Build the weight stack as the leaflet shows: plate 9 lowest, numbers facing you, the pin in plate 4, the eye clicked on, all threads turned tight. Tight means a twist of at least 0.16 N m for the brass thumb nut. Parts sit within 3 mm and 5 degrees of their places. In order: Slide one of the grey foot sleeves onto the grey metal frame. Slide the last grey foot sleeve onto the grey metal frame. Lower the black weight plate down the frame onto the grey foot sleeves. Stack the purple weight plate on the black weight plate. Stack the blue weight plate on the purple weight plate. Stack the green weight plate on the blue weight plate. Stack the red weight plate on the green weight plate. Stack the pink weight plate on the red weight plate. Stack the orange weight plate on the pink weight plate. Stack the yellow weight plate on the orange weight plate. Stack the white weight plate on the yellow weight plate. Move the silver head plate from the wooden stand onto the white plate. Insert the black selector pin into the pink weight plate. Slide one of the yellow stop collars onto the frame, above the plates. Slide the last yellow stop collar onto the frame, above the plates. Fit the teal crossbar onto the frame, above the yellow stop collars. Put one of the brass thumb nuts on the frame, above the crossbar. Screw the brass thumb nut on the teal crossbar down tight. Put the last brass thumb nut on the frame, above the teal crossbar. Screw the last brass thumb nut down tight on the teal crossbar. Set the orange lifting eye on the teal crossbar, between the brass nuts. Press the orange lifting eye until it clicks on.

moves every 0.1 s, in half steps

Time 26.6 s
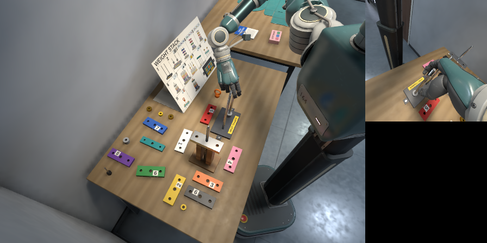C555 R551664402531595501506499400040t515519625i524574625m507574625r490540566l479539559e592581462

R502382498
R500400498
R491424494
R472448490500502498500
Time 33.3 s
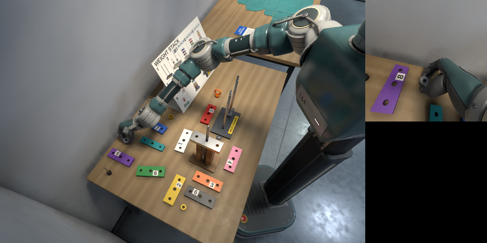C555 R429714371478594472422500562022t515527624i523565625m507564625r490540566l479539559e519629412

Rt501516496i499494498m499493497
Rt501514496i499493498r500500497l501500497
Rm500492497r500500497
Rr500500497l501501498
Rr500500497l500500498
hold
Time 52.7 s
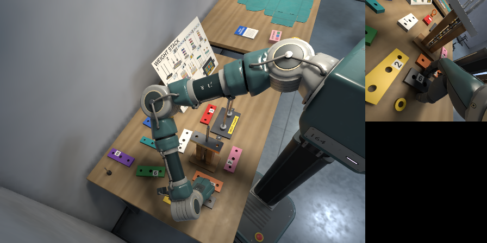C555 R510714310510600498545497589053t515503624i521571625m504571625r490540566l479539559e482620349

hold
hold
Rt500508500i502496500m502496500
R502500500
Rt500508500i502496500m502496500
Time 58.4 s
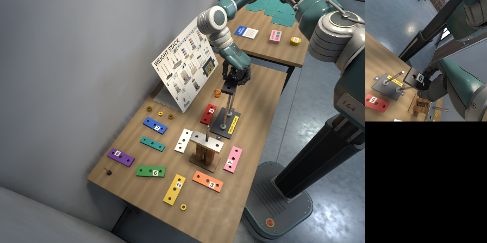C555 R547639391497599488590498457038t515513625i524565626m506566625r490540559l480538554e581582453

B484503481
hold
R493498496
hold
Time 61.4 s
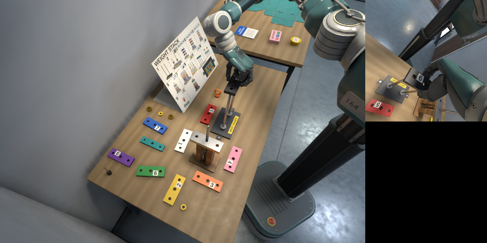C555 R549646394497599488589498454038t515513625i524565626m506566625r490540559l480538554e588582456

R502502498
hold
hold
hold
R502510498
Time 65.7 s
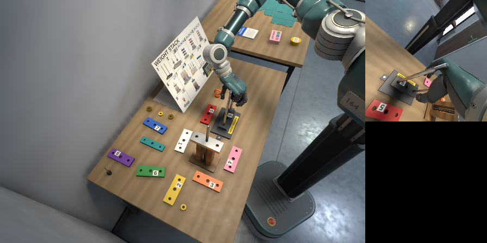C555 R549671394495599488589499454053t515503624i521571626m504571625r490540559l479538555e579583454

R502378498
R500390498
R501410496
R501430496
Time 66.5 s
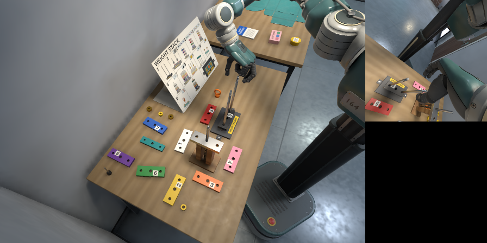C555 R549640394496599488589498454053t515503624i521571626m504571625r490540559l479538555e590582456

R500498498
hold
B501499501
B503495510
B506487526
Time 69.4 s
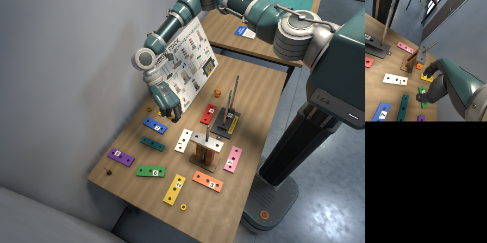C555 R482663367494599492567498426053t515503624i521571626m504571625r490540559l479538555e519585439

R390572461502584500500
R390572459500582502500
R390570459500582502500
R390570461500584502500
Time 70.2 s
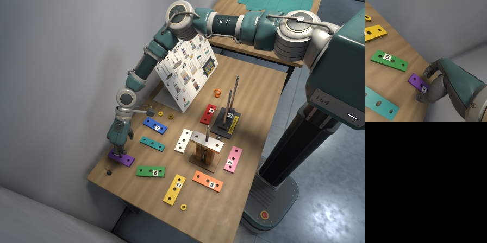C555 R435694351493600502463500407053t515503624i521571626m504571625r490540559l479538555e499598412

R444536477500518502500
R464522486500508502500
R481514492500504502500
R493504496
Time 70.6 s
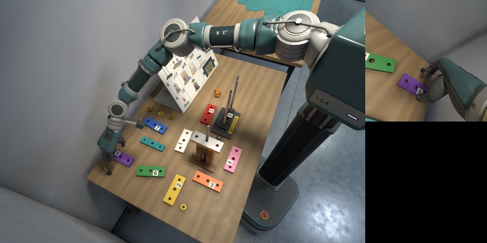C555 R425701348493600503455499411053t515503624i521571626m504571625r490540559l479538555e496605402

R500500498
hold
hold
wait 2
R504496499
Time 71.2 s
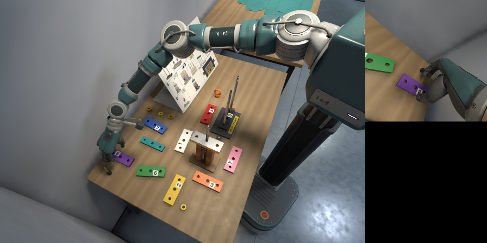C555 R425701348492600503454499411053t515503624i521571626m504571625r490540559l479538555e496605402

R506494499
R506494501
hold
hold
hold
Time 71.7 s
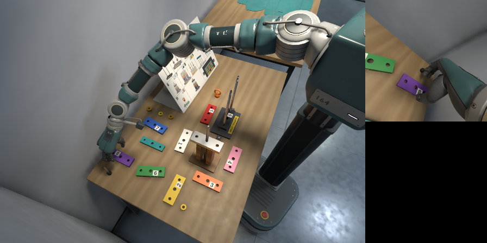C555 R425701348492600503455499411053t515503624i521571626m504571625r490540559l479538555e496605402

R502514500
R502532500502500502500e505538485
R502548498e511556480
R502554500e512560474
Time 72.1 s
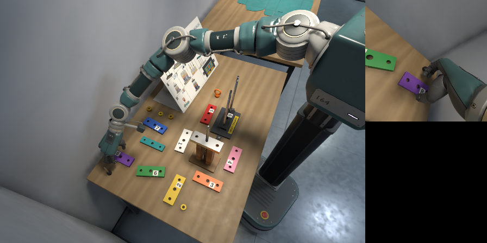C555 R425707348492600503455499411053t515503624i521571626m504571625r490540559l479538555e497611400

R504544501e510550474
R504526501
R504510501
hold
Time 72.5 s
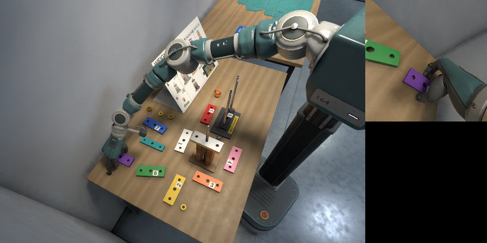C555 R425715348492600503455499411053t515503624i521571626m504571625r490540559l479538555e498618396

hold
Rt500508500i503495500m502495500r500500507l500501505
hold
Rt500508500i502494500m501495500r500500506
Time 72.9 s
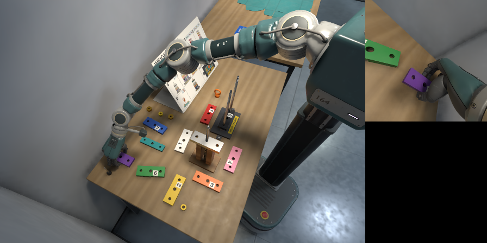C555 R425715348491600503455499411043t515508624i524566626m506567625r490540565l479538559e498618396

Rt500502500i500494500m500495500
Ri500496500m500495500
Rt500509500i499496499m500498499
Rt501523498i499491497m500494497r500500498l500501498
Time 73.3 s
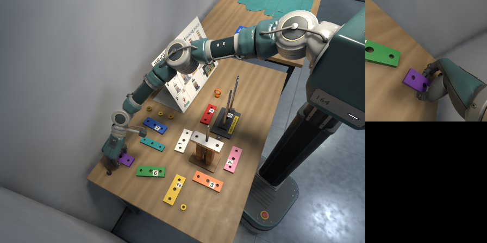C555 R424715348491600503455499411041t515509624i524564626m506564625r490540566l479539560e498618396

Rt502534494i498486495m500489494r500500497l501500497
Rt502536493i498484494m499486494r500500497l501500497
Rt502536492i497482494m499484494r500500497l501500497
Rr500500497
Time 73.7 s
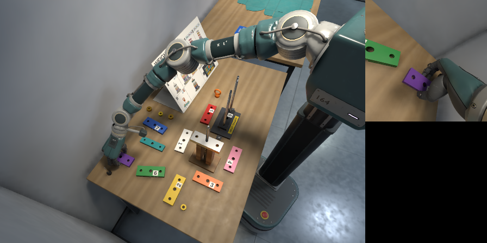C555 R425715348491600503454499411038t515511624i524564626m506564625r490540562l479539556e498618396

Rr500500497l500500498
Rr500500497l500500498
hold
Rr500501497l500501498
Rl501499501
hold
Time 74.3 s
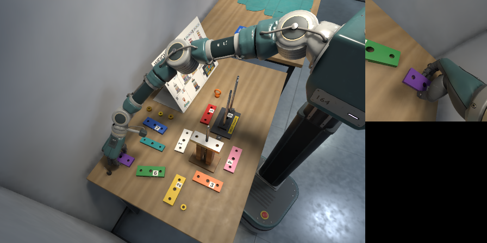C555 R425715348491600503455499411038t515511625i524563626m506564626r491541557l479539553e498618396

hold
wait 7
R504484499
R504468501
R508444508500502500500
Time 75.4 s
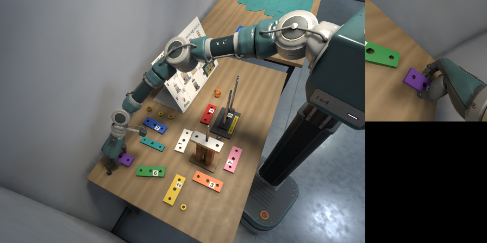C555 R425712348491600503455499411038t515511624i524564626m506564626r491541557l479538554e498616398

R518424518500504500500
R528418529500512502500
R537426537502520500500
R535440534502522500500
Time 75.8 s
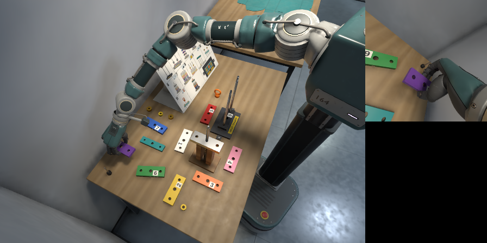C555 R430697354491599505447499415038t515511624i524564626m506564626r491541557l479538554e499600412

R531450527500524500500
R528458523500524500500
R528458523500524500500
R535454528500528498500
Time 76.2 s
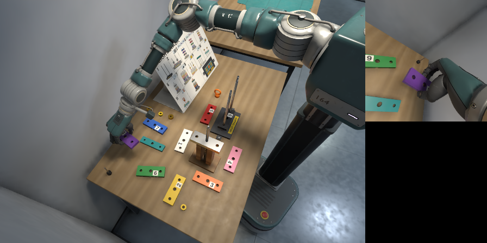C555 R435689360492599506433499426038t515511624i524564626m506564626r491541557l479538554e504592421

R539444535500534500500
R547428547500546500500
R556414560502556500500e569486569
R561406567502560502500e577496568
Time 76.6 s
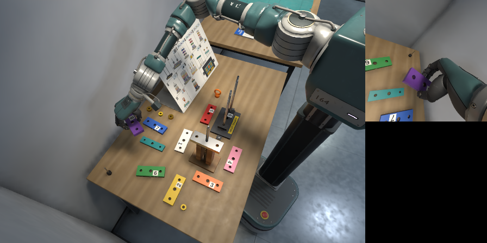C555 R444674371494599509413499452038t515511624i524564626m506564626r491541557l479538554e516588436

R563406567502562500500
R563406567502562498500
R563410567502560498500
R559418564502550498500
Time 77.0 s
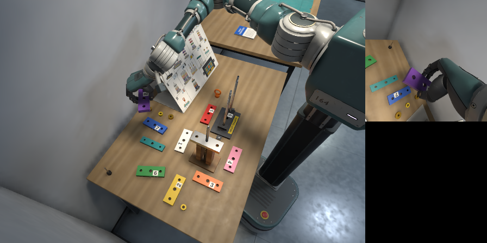C555 R458654386498599512400498495038t515511624i524564626m506564626r491541557l479538554e532587447

R553428559502538498500
R543442546500526498500
R535454536500514498500
R523468524
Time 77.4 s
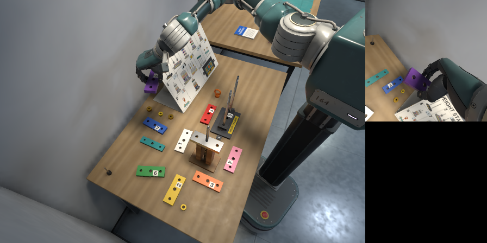C555 R467642397500599512401498516038t515511624i524564626m506564626r491541557l479538554e543587452

R515482514
R509490506
R504494501500502498500
hold
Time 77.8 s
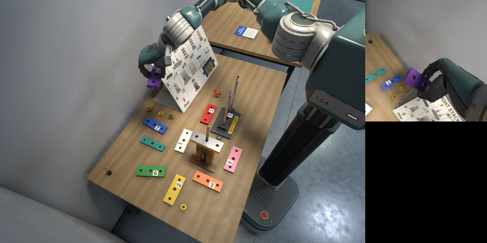C555 R469639399501599513402499517038t515511624i524564626m506564626r491541557l479538554e546586453

hold
hold
hold
R502498498
R500500498
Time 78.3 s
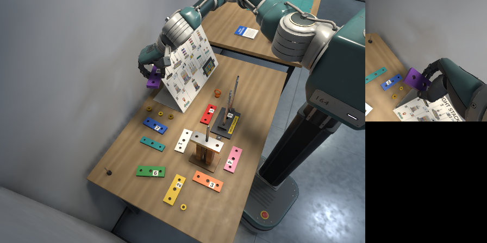C555 R469640399501599513402499517038t515511624i524564626m506564626r491541557l479538554e546586453

hold
hold
hold
B499503498
B497510494
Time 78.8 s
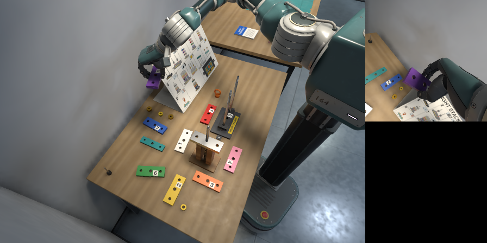C555 R469640399501599513402499518038t515511624i524564626m506564626r491541557l479538554e546586453

B495521487
B492533479
B489544473
B487553468
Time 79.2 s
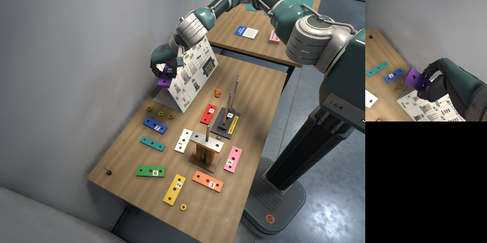C555 R483640400502599513403499523038t515511624i524564626m506564626r491541557l479538554e563586450

B486559464
B486562462
B485563461
B486561462
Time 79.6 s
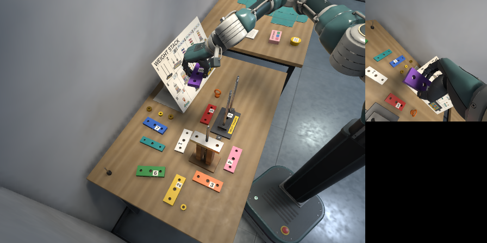C555 R512640399503599512406499534038t515511624i524564626m506564626r491541557l479538554e597586439

B487558464
B488552468
B489545472
B491535478
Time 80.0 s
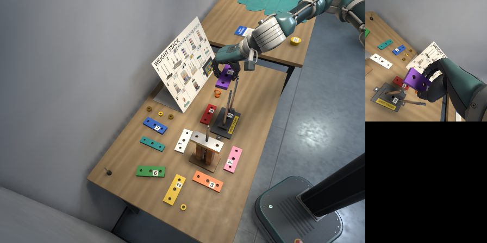C555 R537640395504599512410499543038t515511624i524564626m506564626r491541557l479538554e626586427

B494524484
B497512492
hold
hold
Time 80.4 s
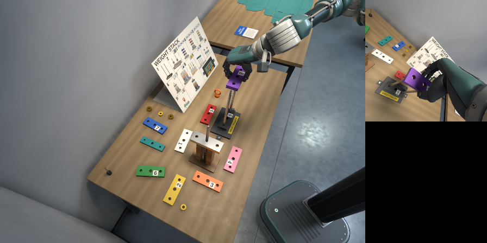C555 R544640394505599512411499546038t515511624i524564626m506564626r491541557l479538554e634586423

hold
hold
hold
hold
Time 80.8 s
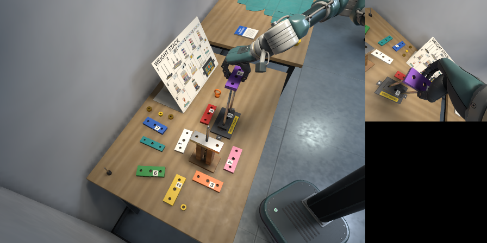C555 R544640394505599512411499546038t515511624i524564626m506564626r491541557l479538554e633586423

hold
hold
R498502500
R498508500
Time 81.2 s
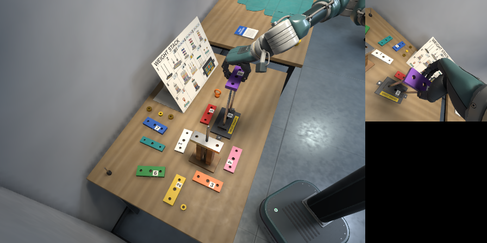C555 R544640394505599512411499546038t515511624i524564626m506564626r491541557l479538554e633586423

R500506500500498500500
hold
hold
hold
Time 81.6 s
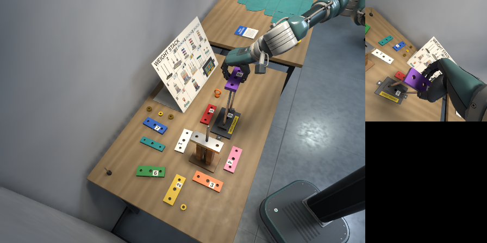C555 R543642394505599512411499545038t515511624i524564626m506564626r491541557l479538554e634586423

hold
hold
R500496498
R498494498
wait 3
R503500497
